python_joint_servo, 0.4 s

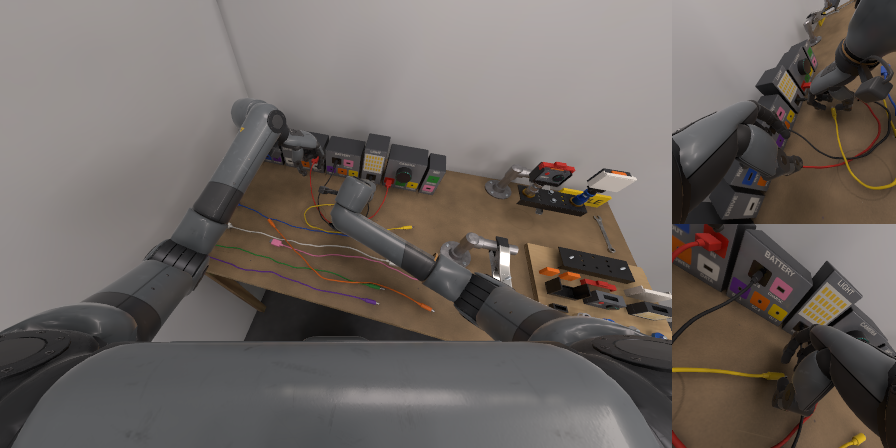R joints 25 20 -51 92 -8 -84 82, 580 -74 837, 6 0 -100, 90 -42 6, 11, tips 17 28 107, 26 66 109, 6 44 75, -13 40 67. L joints 35 22 -20 91 53 -79 -23, 628 79 953, -1 -5 -100, -52 85 -4, 14, tips 25 -24 124, 26 -75 125, 6 -35 76, -12 -33 68. Torso joints 701. Base. Head 0 58. Camera 119 0 1441, 53 0 -85, 0 -100 0
right.servo_j([0.437, 0.342, -0.882, 1.607, -0.141, -1.463, 1.434])
right.gripper.move(0.011)
right.move_thumb(0.017, 0.028, 0.107)
right.move_index(0.026, 0.066, 0.109)
right.move_middle(0.006, 0.044, 0.075)
right.move_ring(-0.013, 0.040, 0.067)
left.servo_j([0.614, 0.380, -0.350, 1.596, 0.928, -1.382, -0.410])
left.gripper.move(0.014)
left.move_thumb(0.025, -0.024, 0.124)
left.move_index(0.026, -0.075, 0.125)
left.move_middle(0.006, -0.035, 0.076)
left.move_ring(-0.012, -0.033, 0.068)
torso.move(0.701)
base.move(0.000, 0.000, 0.000)
head.move(-0.001, 1.014)

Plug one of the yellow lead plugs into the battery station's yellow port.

right.servo_j([0.429, 0.326, -0.890, 1.558, -0.162, -1.440, 1.469])
right.move_thumb(0.017, 0.027, 0.107)
left.gripper.move(0.013)
left.move_thumb(0.024, -0.024, 0.124)
left.move_index(0.026, -0.074, 0.125)
left.move_ring(-0.013, -0.033, 0.067)
